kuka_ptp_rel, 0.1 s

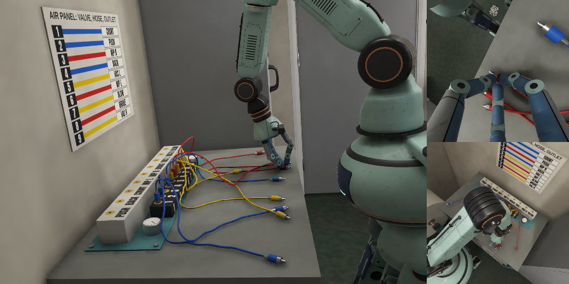R joints 22 34 128 -11 33 -11, 259 -143 878, -34 0 -94, 94 -1 -34, 6, tips 0 -11 147, 10 5 146, -9 6 147. Torso joints 322. Base. Camera 253 1000 1271, 18 -95 -26, -98 -16 -11

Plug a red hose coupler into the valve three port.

PTP_REL {A1 -0.19, A2 0.35, A3 -0.52, A4 0.15, A5 0.20, A6 0.04}
GRIP(6.1)
